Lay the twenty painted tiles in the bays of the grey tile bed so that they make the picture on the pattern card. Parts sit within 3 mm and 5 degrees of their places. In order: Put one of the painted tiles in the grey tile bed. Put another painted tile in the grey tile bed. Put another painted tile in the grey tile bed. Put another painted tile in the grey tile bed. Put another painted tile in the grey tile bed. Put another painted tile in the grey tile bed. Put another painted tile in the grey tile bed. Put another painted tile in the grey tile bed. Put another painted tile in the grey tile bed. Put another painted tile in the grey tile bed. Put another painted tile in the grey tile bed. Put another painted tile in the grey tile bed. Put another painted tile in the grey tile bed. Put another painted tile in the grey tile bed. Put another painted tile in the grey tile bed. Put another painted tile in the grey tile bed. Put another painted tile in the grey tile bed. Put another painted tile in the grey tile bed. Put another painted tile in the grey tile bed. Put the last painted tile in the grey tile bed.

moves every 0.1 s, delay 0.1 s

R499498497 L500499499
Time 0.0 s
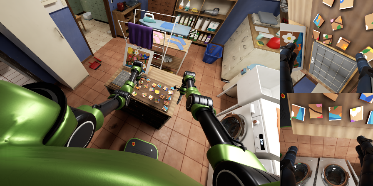C559 R596700360500600500529500596126t500425646i512574647m488574647e579614298 L500694410514588546474548416126t500575645i512426647m488426647e471631316 E518558

B501502501
B505507502
L499499499 B511514504
B517521507
B523528510
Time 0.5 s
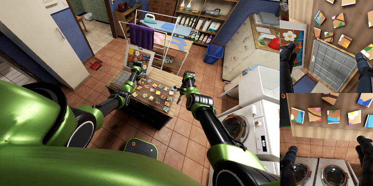C559 R595700361500600500529500596126t500425646i512574647m488574647e579613300 L499693411514588546474548416126t500575645i512426647m488426647e471631317 E518558

B528534512
B532540514
B535545515
B539549516
B541552518
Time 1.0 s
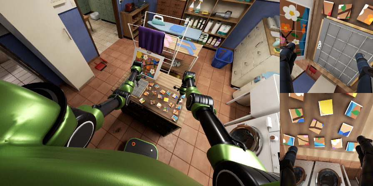C559 R595700361500600500529500596126t500425646i512574647m488574647e581613296 L499694410514588546474548416126t500575645i512426647m488426647e473631314 E518558

B543555519
B545557520
B546558520
B545558520
B544557519
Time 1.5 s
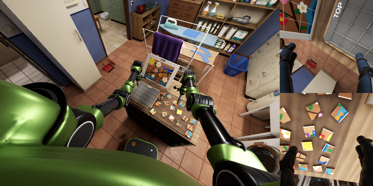C559 R596700360500600500529500596126t500425646i512574647m488574647e581613295 L500694410514588546474548416126t500575645i512426647m488426647e473631313 E518558

B543555518
B541552518
B538548517
B534543515
B530538513
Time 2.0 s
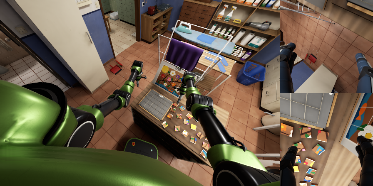C559 R596700360500600500529500596126t500425646i512574647m488574647e581613295 L500694409514588546474548416126t500575645i512426647m488426647e473631313 E518558

B526533511
B521526509
B516519506
B510512504
hold
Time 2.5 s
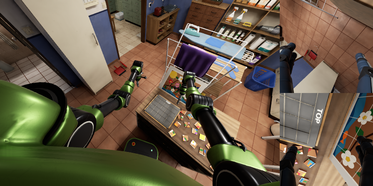C559 R596700360500600499529500596126t500425646i512574647m488574647e580613296 L500694409514588545474548416126t500575645i512426647m488426647e472631314 E518558

hold
hold
B500500500 E492501
E470502
E437504
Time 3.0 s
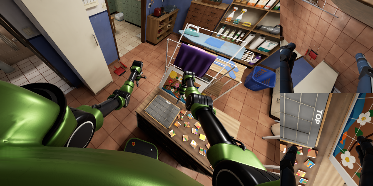C559 R594700362500600500528500596126t500425646i512574647m488574647e577613301 L497693410513588546475548416126t500575645i512426647m488426647e469631316 E517558

E403505
E376507
E362508
E363508
E380507
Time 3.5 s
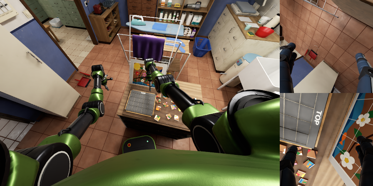C561 R511699391500600500474500597126t500425646i512574647m488574647e530612329 L404693382488588546523548415126t500575645i512426647m488426647e429630287 E486560

E410505
E447503
hold
hold
hold
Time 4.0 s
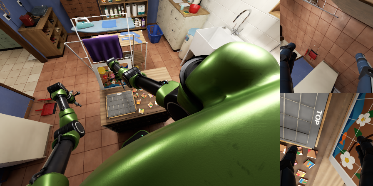C562 R450699383500600500440500580126t500425646i512574647m488574647e490612333 L354693334471588538553548430126t500575645i512426647m488426647e413630256 E464561

hold
hold
hold
R497501504507500506500t500506500i500494500m500494500
R493503509515500511500t500512500i500488500m500488500
R491504512521500516500t500511500i500489500m500489500
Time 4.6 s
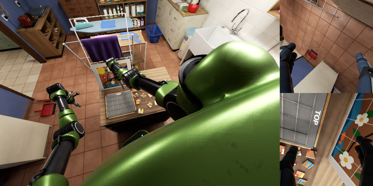C562 R449699384497600503440496580125t500428646i512570647m488570647e490613332 L353693333471588538553548430126t500575645i512426647m488426647e413630255 E463561

R500501512524504517500t500511499i500490499m500490499
R515498510525511516500t500511499i500489499m500489499
R534495509526522515500t500511500i500489500m500489500
R548493511525532513500t500512500i500488500m500488500
R559492513523541512500t500513500i500487500m500487500
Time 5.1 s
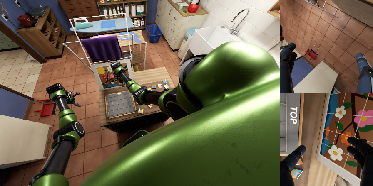C562 R452699390480590538456457579089t500447645i512552647m488552647e506637315 L353693334471588538553548430126t500575645i512426647m488426647e413630255 E463561

R566492514519547512500t500512500i500488500m500488500
R572494512516550512500t500504500i500497500m500497500
R577496510513552512500t500515498i500488499m500488499
R580499507511553513500t500504500i500497500m500497500
R582502504508554513500t500516498i500487499m500487499
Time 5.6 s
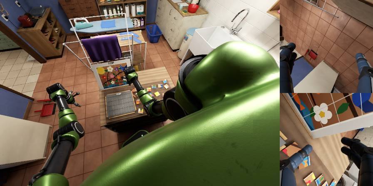C562 R480696396503576565519435574057t500463645i512537646m488537646e523650299 L353693334471588538553548430126t500575645i512426647m488426647e412630256 E463561

R582505501507555514500t500496501i500501501m500501501
R581508498505556515500i500502500m500502500
R579511495504556516500
R576513493503556517500i500503500m500503500
R572515491503556517500
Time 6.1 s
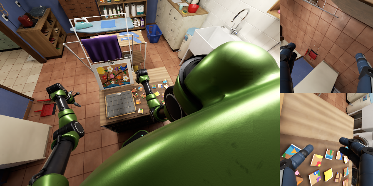C562 R514699397536575555576442529058t500462646i512537646m488537646e533653289 L353693334471588538553548430126t500575645i512426647m488426647e412630256 E463561

R568517490502556518500
R564519490502556519500
R559520491502555521500
R554521494503555522500
R549520496503554522500
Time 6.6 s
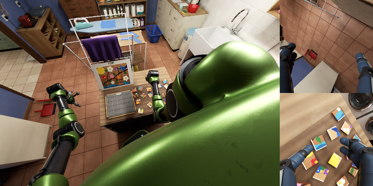C562 R541707393545586522585465460059t500461646i512537647m488537647e537653287 L353693334471588538553548430126t500575645i512426647m488426647e412630256 E463561

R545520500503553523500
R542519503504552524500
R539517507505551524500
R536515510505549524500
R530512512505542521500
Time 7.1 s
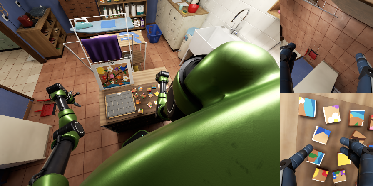C562 R559716394521598500541491409059t500461646i512537647m488537647e541653292 L353693334471588538553548430126t500575645i512426647m488426647e412630256 E463561

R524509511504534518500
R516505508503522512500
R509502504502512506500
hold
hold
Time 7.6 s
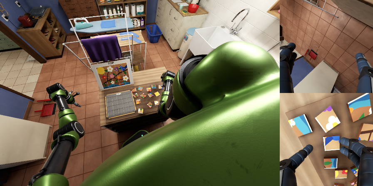C562 R566719398500600499504499400059t500461646i512537647m488537647e545651297 L353693334471588538553548430126t500575645i512426647m488426647e412630256 E463561

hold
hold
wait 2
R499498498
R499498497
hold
